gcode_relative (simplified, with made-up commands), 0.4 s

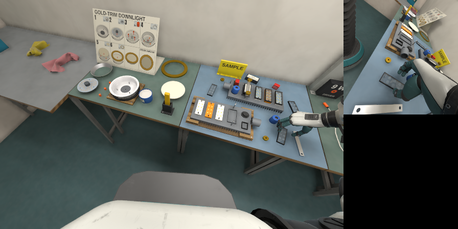R 412 -525 45, 0 1 -100, 47 88 0, 44, tips 15 18 124, 24 76 125, 7 76 125, -10 40 66, -21 39 59. Base. Camera 73 -2 646, 56 4 -83, 7 -100 -1

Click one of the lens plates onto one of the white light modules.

G91 G1 X-0.4 Y-0.3 Z-1.7 A0.0 B0.0 C0.0 S43.3
